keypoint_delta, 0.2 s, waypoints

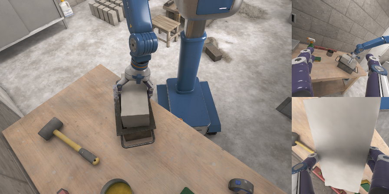R -91 577 457, -25 97 -8, 96 25 10, 100, tips 0 -56 146, 12 62 146, -12 61 145. L 431 297 420, -90 7 -42, -42 -36 83, 126, tips 0 75 145, 12 -74 147, -12 -74 147. Camera 760, -6 80 60, 100 7 0

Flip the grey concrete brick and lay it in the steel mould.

R499499497520506496490495504t500522500i500474502m500475501 L501499502500500500500500500
